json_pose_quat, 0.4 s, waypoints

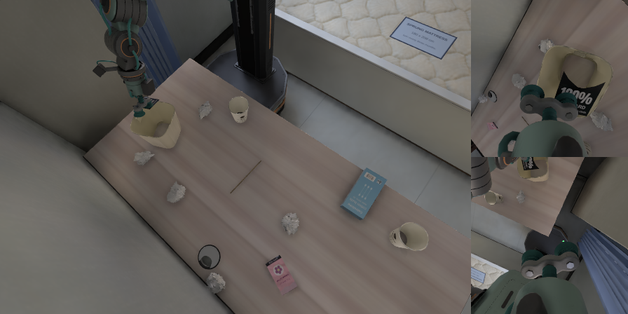R 454 5 441, 2 16 -99, 61 -78 -11, 40. L 642 222 188, 36 18 -91, -82 -41 -40, 0. Camera 729 741 780, -22 -32 -92, -65 75 -10
{"right": {"position": [0.454, 0.005, 0.441], "rotation": [0.073, -0.943, -0.322, -0.037], "gripper": 0.040}, "left": {"position": [0.642, 0.222, 0.188], "rotation": [0.176, -0.832, 0.514, -0.109], "gripper": 0.000}}

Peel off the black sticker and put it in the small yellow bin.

{"right": {"position": [0.455, 0.005, 0.440]}, "left": {"position": [0.646, 0.228, 0.125], "rotation": [0.222, -0.821, 0.508, -0.134]}}
